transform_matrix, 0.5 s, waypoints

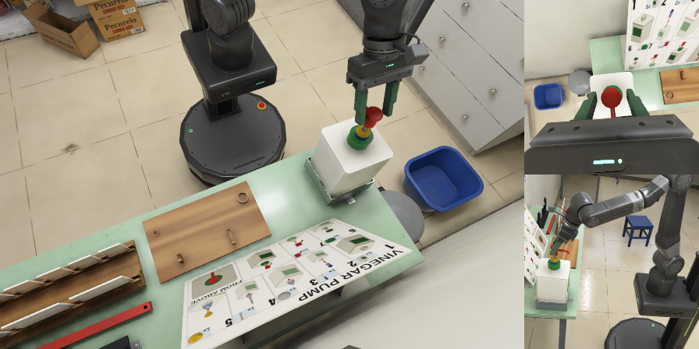R 595 107 1062, 44 -3 -90, -5 -100 1, 54. Camera 829 -269 1546, -38 21 -90, 42 91 4
matrix: 0.899 -0.054 0.435 0.595 -0.046 -0.999 -0.028 0.107 0.436 0.005 -0.900 1.062; gripper: 0.054

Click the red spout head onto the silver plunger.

matrix: 0.900 -0.054 0.433 0.563 -0.046 -0.998 -0.030 0.108 0.434 0.007 -0.901 1.119; gripper: 0.079
